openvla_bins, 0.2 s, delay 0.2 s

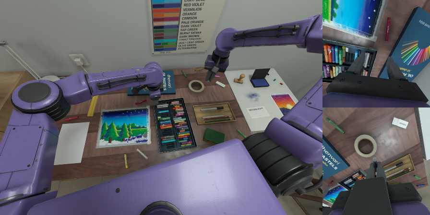R 258 -159 653, 0 49 87, 97 22 -12, 9. L -39 -55 669, -3 37 93, -23 -91 36, 62. Base. Head -17 61. Camera 635, 0 -49 -87

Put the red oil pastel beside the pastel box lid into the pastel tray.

128 128 128 128 128 128 0 112 126 129 124 126 121 167 128 128 128 128 128
